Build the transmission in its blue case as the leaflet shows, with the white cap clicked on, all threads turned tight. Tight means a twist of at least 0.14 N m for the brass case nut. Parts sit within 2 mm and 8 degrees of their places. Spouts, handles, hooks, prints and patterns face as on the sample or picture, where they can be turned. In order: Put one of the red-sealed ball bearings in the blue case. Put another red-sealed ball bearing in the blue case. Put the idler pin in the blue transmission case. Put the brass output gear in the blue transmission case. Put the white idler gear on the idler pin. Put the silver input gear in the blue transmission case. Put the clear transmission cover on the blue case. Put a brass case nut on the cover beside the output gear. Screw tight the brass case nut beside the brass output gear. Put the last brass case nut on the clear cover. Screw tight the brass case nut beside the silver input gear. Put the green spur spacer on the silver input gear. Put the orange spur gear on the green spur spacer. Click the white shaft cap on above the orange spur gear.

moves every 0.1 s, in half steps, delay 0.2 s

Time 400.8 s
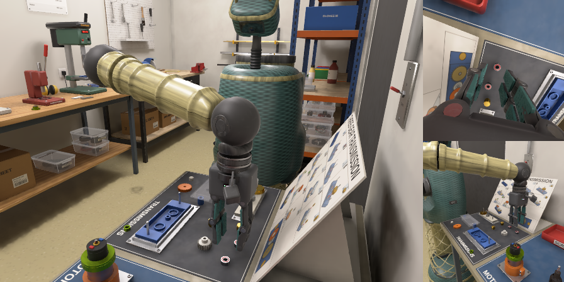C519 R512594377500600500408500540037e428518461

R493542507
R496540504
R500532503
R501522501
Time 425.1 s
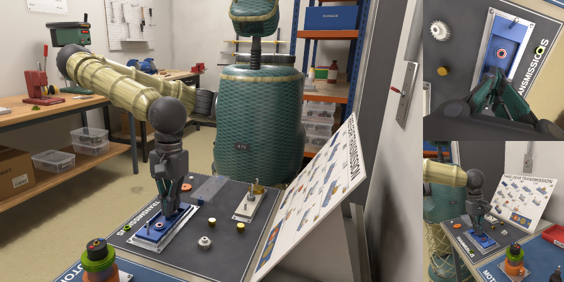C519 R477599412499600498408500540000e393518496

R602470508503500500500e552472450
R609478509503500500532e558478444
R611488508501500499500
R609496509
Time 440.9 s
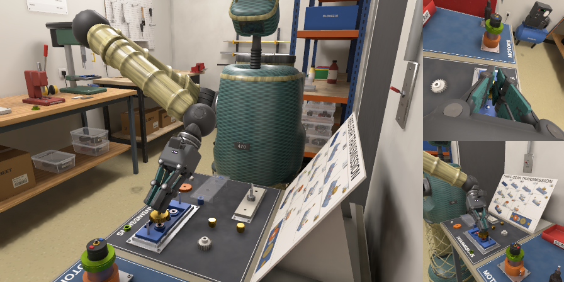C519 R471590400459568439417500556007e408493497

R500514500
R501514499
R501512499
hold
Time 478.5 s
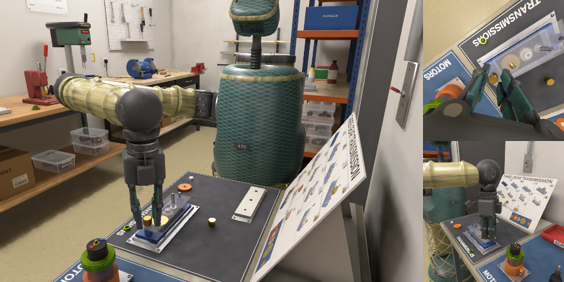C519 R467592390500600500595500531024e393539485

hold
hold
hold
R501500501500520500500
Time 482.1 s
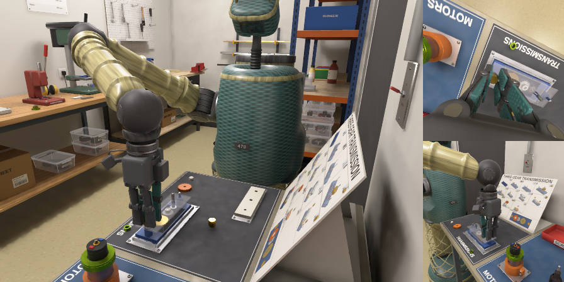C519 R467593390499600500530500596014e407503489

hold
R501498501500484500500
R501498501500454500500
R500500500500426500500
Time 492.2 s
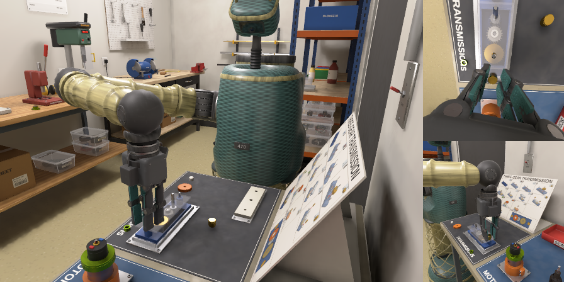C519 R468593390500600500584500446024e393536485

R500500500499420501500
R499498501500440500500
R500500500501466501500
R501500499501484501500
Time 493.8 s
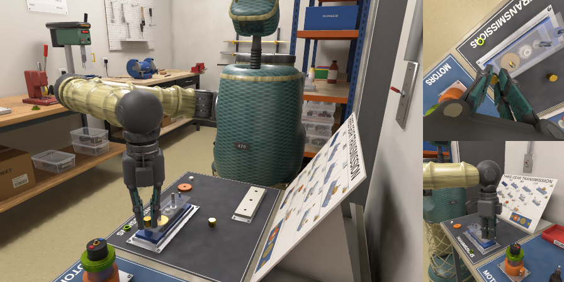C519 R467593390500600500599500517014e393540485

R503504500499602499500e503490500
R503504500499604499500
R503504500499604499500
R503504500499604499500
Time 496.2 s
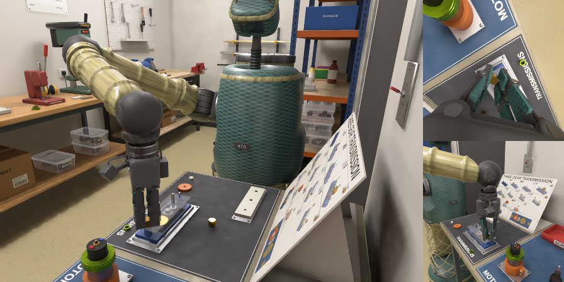C519 R467593390500600500477500597015e402511489

R501502499500542500500
R501500499500522500500
hold
hold
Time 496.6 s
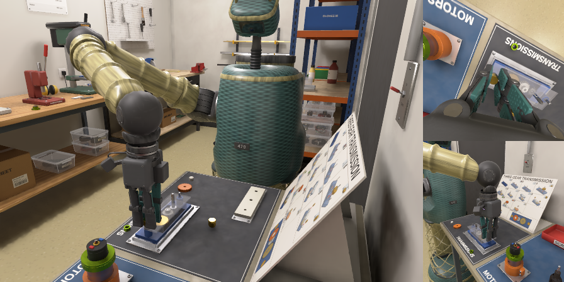C519 R467594390500600500527500596014e405505489

hold
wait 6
R503500500500500500511
hold
hold
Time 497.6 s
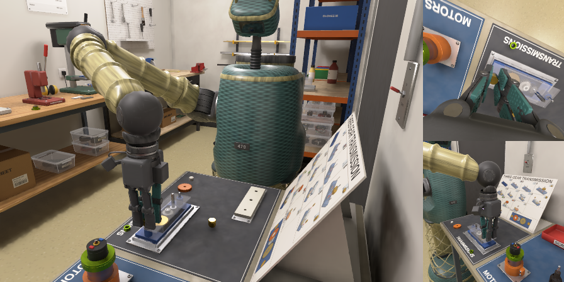C519 R467594390500600500531500595014e406505489

R500500500
R500498500500498500500
R503484503500492500500
R510470507500482500500
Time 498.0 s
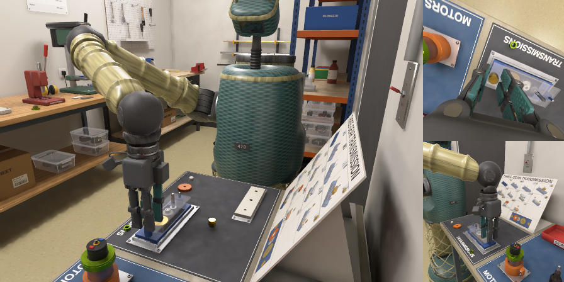C519 R467594390500600500530500595025e406505489

R529466516500458500500e496500504
R549470527500436500500e494506500
R560480532500426500500e498506496
R566486535500422500512e503506491
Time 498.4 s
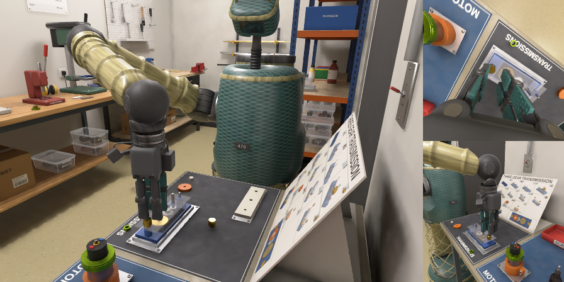C519 R472588393500600500507500600025e405504490

R566492535501422501500e504510487
R565498533501422501500
R563506532500422500500
R562510533500422500500
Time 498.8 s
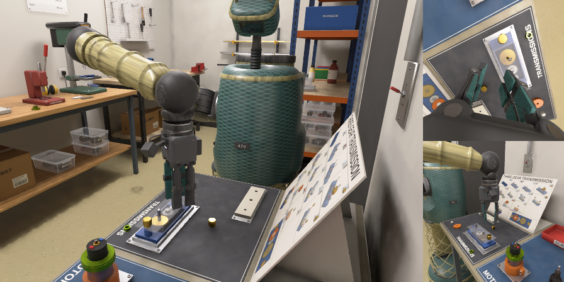C519 R486585400499600500450500587037e406505488

R560516532500422500500
R556524528501424499500e508530471
R539534520503436500500e501538473
R520540511500450500500
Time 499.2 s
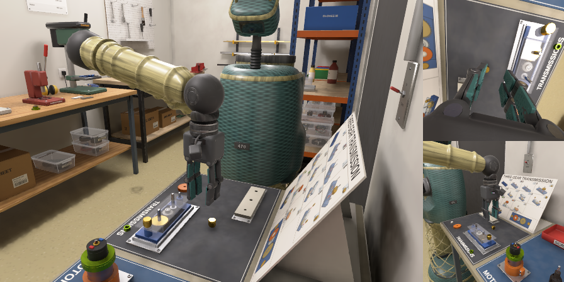C519 R499588407500600499410500543037e407508484

R509538505500472500500
R503530503
hold
R500504500
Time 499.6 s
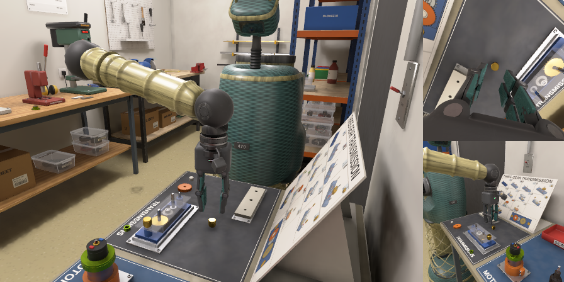C519 R503596410500600500401500513037e407515479

hold
hold
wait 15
R501510501
R503520500500500500490
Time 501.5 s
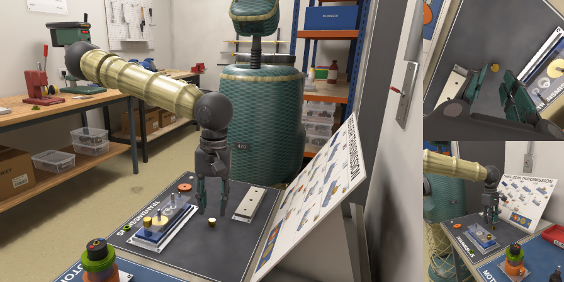C519 R503597410500600500401500514037e407516479

R501524499
R500526500
R500520500
R500512500
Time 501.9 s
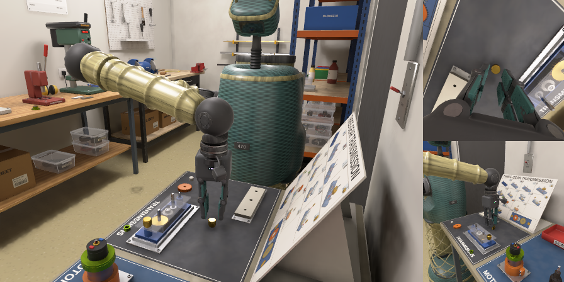C519 R504601410500600500401500514027e407518478

R501506501
R501502501
hold
R500500500500500500480
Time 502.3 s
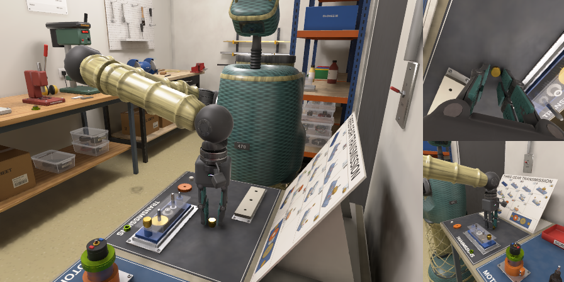C519 R503604410500600500401500514027e407519477

hold
hold
hold
hold
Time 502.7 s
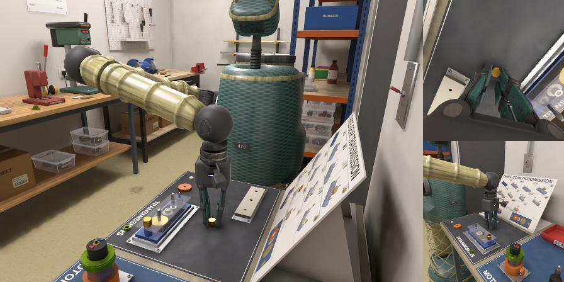C519 R503604410500600500401500514017e407519477

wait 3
R500496500500498500500
R499484501500486500500
R496470502500472500500
R486458506500450500500
R474450514501428501500e471508525
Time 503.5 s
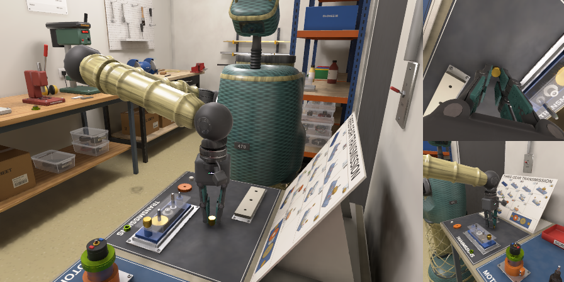C519 R503602410500600500400500506017e407519478

R462452520501418501500e463512534
R454460523500416500500e457518540
R451466526499414501500e457518542
R450472527500414503500e459520541
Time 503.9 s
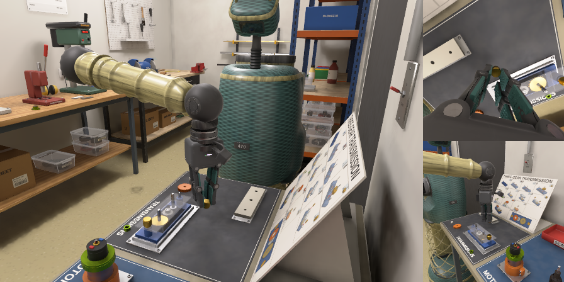C519 R496592413500600500411500454017e401520483

R450480527501412501500
R450488527501414501500
R453496524500422503500
R461504521500432503500
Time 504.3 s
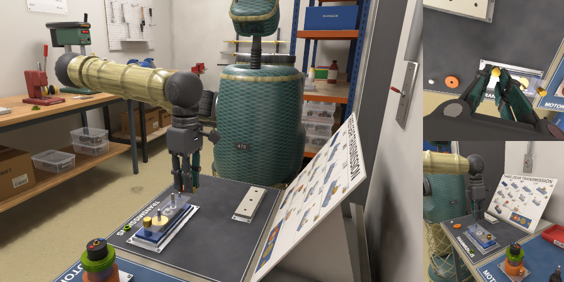C519 R485586419501600500459500409017e392524493

R478512512501454501500e481526515
R490516505501474501500
hold
hold
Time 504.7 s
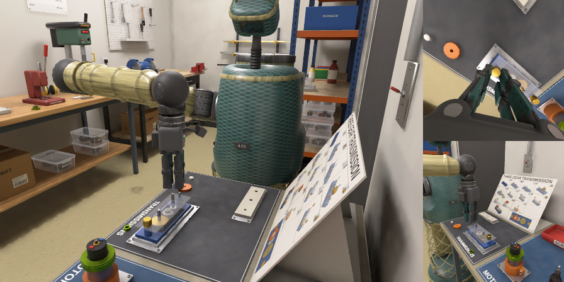C519 R478587423500600500500500400017e385530500

R503500500500500500500
hold
hold
R501498501
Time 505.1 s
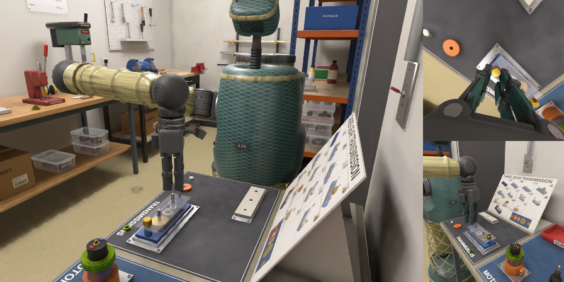C519 R478588423500600500503500400017e385531499

hold
hold
hold
R500504500
R499508501
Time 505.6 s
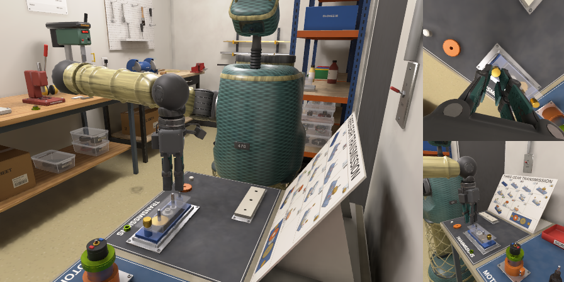C519 R478588423500600500503500400017e385531499

R499512501
R500514500
R501514499
R500514500
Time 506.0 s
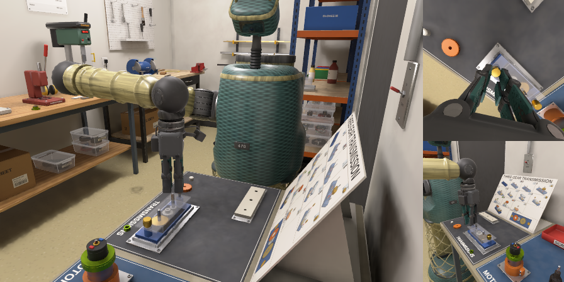C519 R478590423500600500503500400017e385531499

R500510500
R501508501
hold
hold
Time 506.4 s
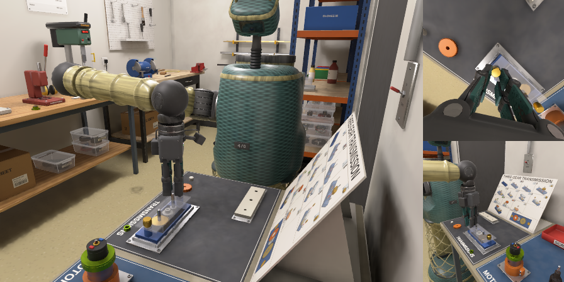C519 R478592423500600500503500400017e385532499

hold
R502508504500532500500
R502506510500566500500
R505504513500586500500e502486507
R506504511501594499500
R509504511501596499500
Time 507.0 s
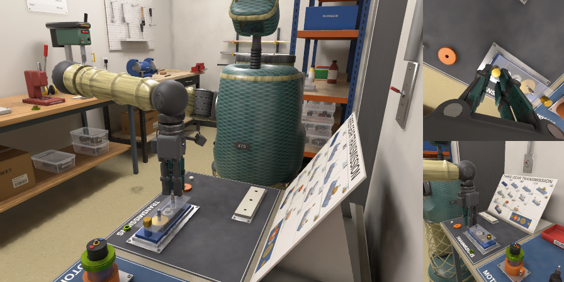C519 R478592424500600499479499402017e385530500

R510504510501598499500
R512504508501598499500e508478500
R514504505501600499500e508480497
R516504504501602499500e513474495
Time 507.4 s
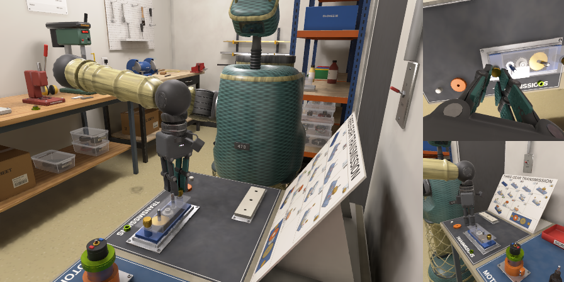C519 R479592426500600500420500440017e386525502

R516504501500604497500e517468497
R516504498500602497500e518470495
R515504495500602497500e518472492
R515504492501604499500e520470491
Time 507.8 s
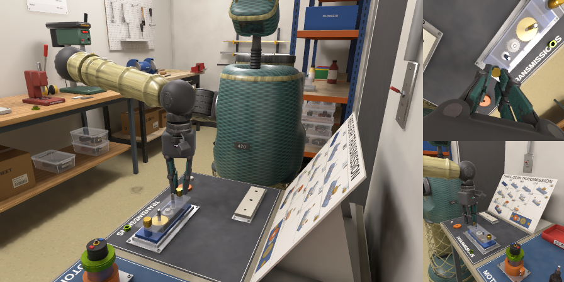C519 R482592427500600500401500513017e388519501

R512504490500604497500e520470494
R510504490500602497500e520470497
R508504488500602497500e521468495
R505504486500606497500e523466496
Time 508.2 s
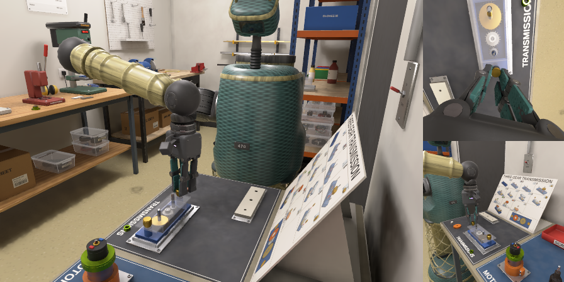C519 R485592425499600500439500579017e393512500

R504504487499598499500e521470498
R501504490499580499500
R501504493499554499500
R500504497499530499500
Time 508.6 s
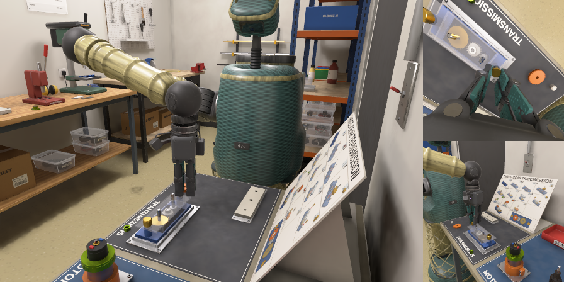C519 R485593423499600500510500599017e398505499

R501504499500514500510
R503504500500506500507
hold
hold
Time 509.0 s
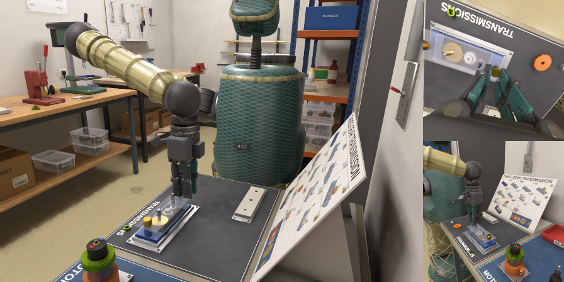C519 R485593422499600500536500593022e400502499

R500498503500482500500
R502500507500450500500
R502500510500424500500e479532499
R499500513500406500500e476538499
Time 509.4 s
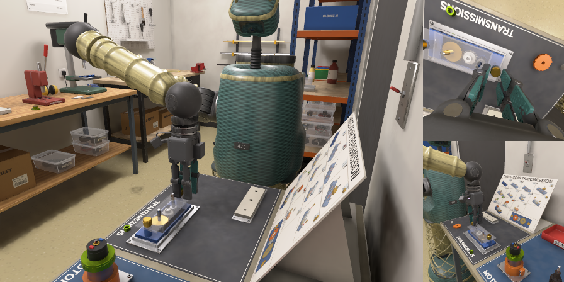C519 R485593422499600500532500595024e399502499

R496500513501396501500e476538502
R496500513500396503500e479536502
R495500511501398501500e477534504
R492498509501400501500e479532505
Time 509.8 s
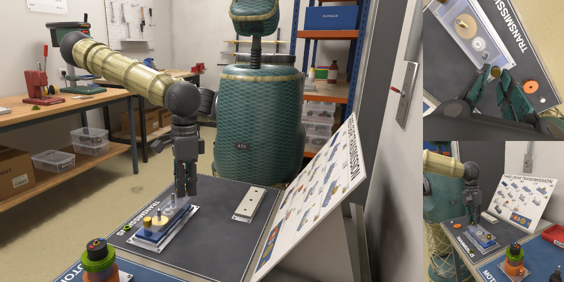C519 R485593424500600500466500594024e394510500

R490500507500400500500e480534506
R487500505500400500500e480534506
R486500503501398501500e482532505
R486500500500398503500e484532502
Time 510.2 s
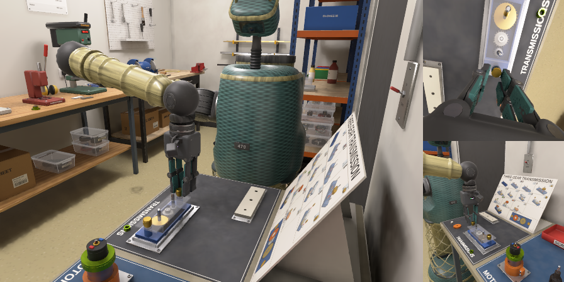C519 R483593427500600500410500543024e390517501

R489500498499398501500
R489498495500400500500
R490500493501402501500
R491500492500404503500e494526495
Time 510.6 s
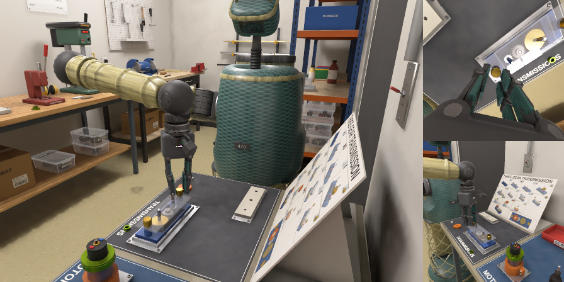C519 R480593427500600500406500467024e386524502

R493500490500404503500e493530493
R494498489500406500500e496526493
R498500490501418501500e498516493
R500500492500434503500e500514492
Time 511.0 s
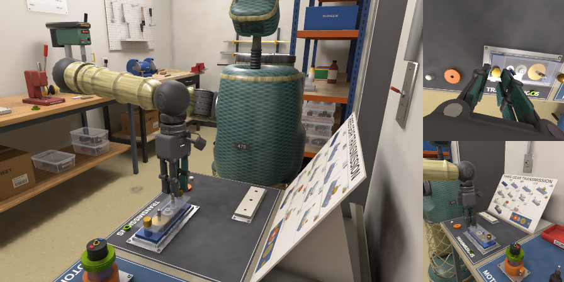C519 R478592425500600500453500412024e385530501

R500500494500458500500
R500500497500480500500
hold
hold
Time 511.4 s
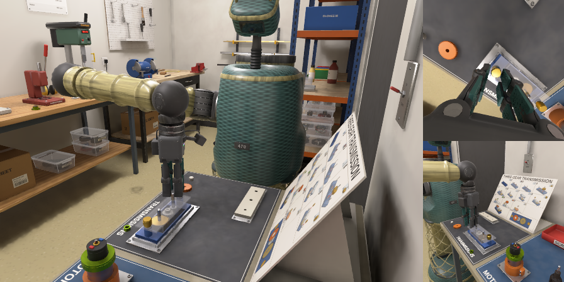C519 R478593423500600500501500400024e384533499

R503498500500500500500
hold
R500500500
hold
hold
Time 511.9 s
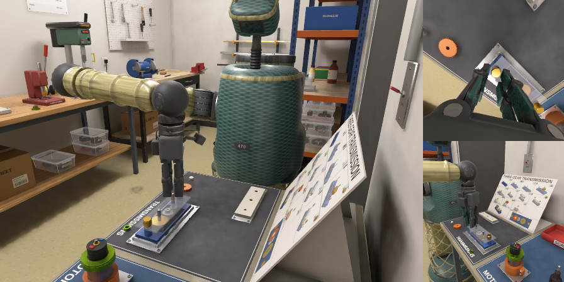C519 R478592423500600500504500400024e384533499

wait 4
R501500499500500500483
hold
hold
hold
R501500501500504500500
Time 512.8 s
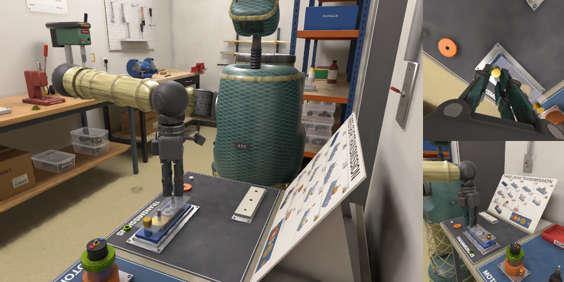C519 R478593423500600500504500400018e385533499

R502502504500530500500
R503504508500562500500
R503504511500584500500
R506504511500596497500e502486507
